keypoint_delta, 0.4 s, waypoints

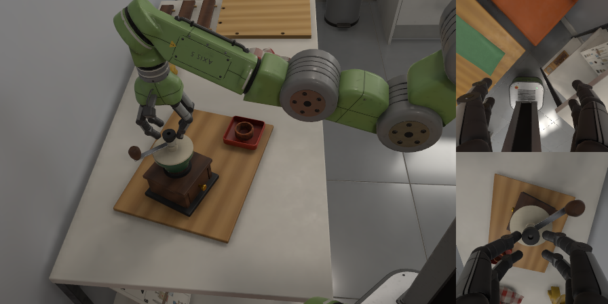R -173 628 621, 1 100 1, -100 1 6, 33, tips 19 -24 146, 18 25 146, -18 24 146, -18 -24 146. L 76 686 120, 0 100 0, -60 0 80, 126, tips 18 74 147, 18 -74 147, -18 -74 147, -18 74 147. Base. Camera 832, -5 76 65, 100 7 0

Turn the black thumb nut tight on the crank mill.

R486500493481499548515499452t500500500i500500500m500499500r500501500 L500500500 B500500500
